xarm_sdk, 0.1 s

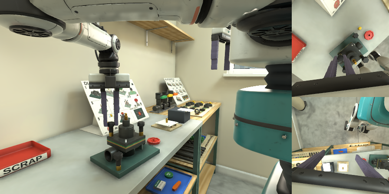R 322 -280 1150, 0 0 -100, 0 100 0, 128. L 484 206 953, 0 0 -100, -42 -91 0, 24. Base. Camera 11 480 1113, 73 -67 -13, -68 -73 0
right.set_servo_cartesian([321.5, -280.0, 1149.6, 179.9, 0.0, 180.0])
right.set_gripper_position(850)
left.set_servo_cartesian([484.0, 205.9, 953.1, 179.9, -0.2, -25.1])
left.set_gripper_position(160)
base.move(0.0, 0.0, 0.0)

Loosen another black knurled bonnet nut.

right.set_servo_cartesian([321.6, -279.9, 1149.6, 179.9, 0.0, 180.0])
left.set_servo_cartesian([484.1, 206.4, 953.1, 179.9, -0.2, -18.8])
left.set_gripper_position(102)
base.move(0.1, 0.0, 0.0)
